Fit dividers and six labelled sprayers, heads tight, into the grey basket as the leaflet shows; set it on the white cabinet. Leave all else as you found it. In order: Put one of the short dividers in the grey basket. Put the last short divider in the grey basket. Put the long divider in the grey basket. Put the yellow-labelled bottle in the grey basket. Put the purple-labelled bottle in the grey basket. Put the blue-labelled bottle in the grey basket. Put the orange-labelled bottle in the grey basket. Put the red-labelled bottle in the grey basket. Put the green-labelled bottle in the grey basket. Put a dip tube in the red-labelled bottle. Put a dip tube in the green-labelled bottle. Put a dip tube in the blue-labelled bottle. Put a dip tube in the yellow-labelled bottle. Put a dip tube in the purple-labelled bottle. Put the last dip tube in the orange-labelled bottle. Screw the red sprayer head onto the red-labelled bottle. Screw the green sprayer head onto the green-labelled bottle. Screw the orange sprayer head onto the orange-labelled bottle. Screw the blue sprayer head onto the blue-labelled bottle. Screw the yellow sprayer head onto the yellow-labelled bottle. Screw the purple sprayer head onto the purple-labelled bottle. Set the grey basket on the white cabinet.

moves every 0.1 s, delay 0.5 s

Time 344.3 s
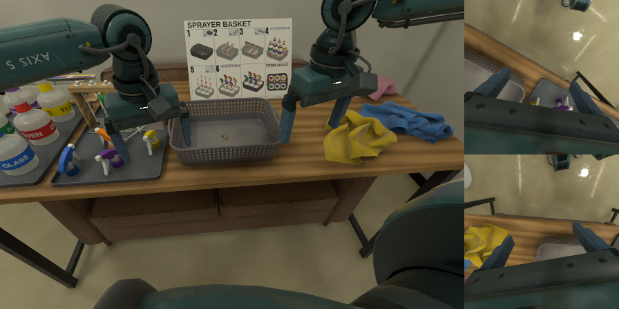C544 R543568341500600500408500460110e606499302 L468576335500600500408500460110e415524281 E476544

hold
R500498500 L500498500
R500492500e500492500 L500492500e500492500
R500485500e500484500 L500484500e500484500
R500478500e500479500 L500478500e500479500
R500474500e500478499 L500475500e500477500
R500474500e500478499 L500475500e500477500
R500478500e500479500 L500478500e500478500
R500480500e500479500 L500479500e500479500
R500481500e500479500 L500480500e500480500
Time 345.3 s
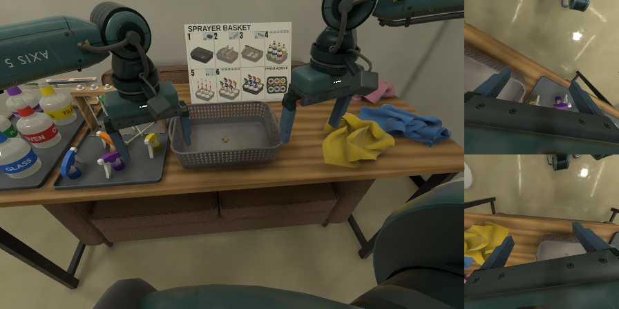C544 R543568341500600500408500460110e606498302 L468575335500600500408500460110e415524281 E476544

R500479500e500479500 L500480500e500479500
R500479500e500479500 L500480500e500479500
R500481500e500479500 L500480500e500480500
R500485500e500481501 L500484500e499482500
R500491500e500486502 L500491500e499487500
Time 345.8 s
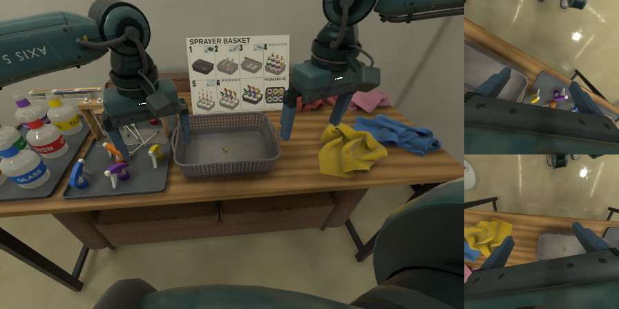C544 R543567341500600500408500460110e607498302 L468574335500600500408500460110e415524281 E476544

hold
hold
hold
hold
hold
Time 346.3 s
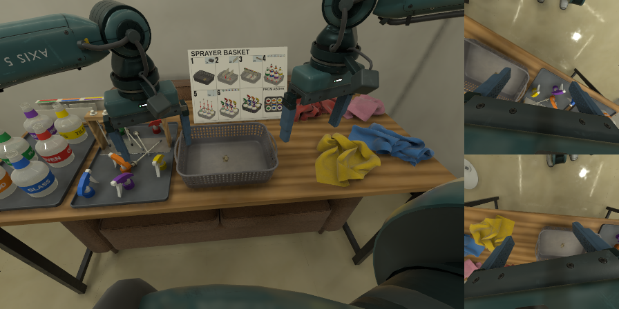C544 R543568341500600500408500460110e606499302 L468576335500600500408500460110e415524281 E476544

E507500
E526500
E556501
E588502
E617502
E639502
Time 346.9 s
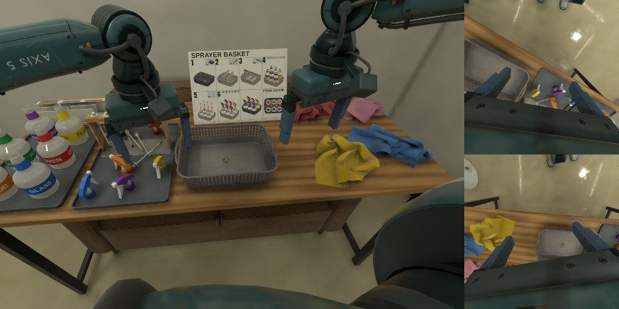C544 R543569341500600500408500460110e607499302 L468576335500600500408500460110e415524281 E477544

E649503
E650503
E640503
E619502
E589501
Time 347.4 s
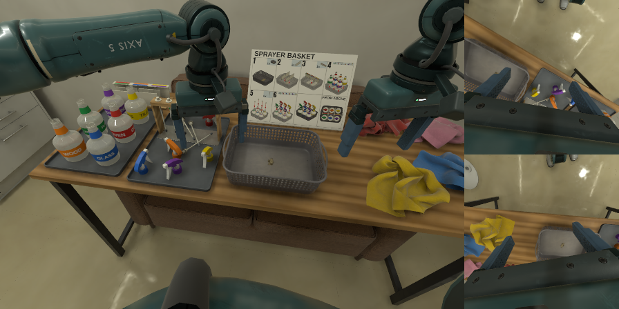C544 R576568323500600500400500492110e623499267 L503576341500600500400500492110e435524308 E495544

E554501
hold
hold
hold
hold
